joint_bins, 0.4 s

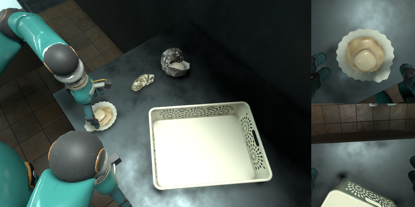R joints 36 146 25 108 -32 91 131, 370 -237 1044, 0 0 -100, 0 100 0, 126, tips 0 -75 146, 12 74 147, -12 74 147. L joints 141 48 -69 100 -69 99 -36, 451 1 972, 7 -5 -100, -54 -84 0, 102, tips 0 62 146, 12 -59 148, -12 -55 148. Torso joints 299. Camera 411 -362 1563, 30 38 -88, 79 -62 0

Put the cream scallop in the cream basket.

128 128 128 128 128 128 128 255 128 128 128 128 128 128 128 128 128 128 128 128 128 128 128 128 255 128 130 128 128 126 128 128 123 128 128
